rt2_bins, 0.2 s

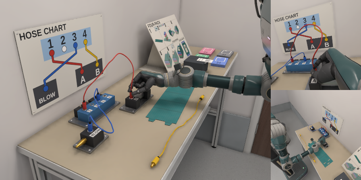R 491 -209 75, 57 63 -52, 82 -40 41, 0, tips 17 37 123, 17 57 126, 7 45 62, -10 43 56, -22 42 51. Base. Camera 231 612 488, 26 -87 -43, -96 -29 0

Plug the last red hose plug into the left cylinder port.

0 128 128 129 128 128 128 254 128 128 128 128 128 128 128 128 128 128 128 128 128 128 128 128 128 128
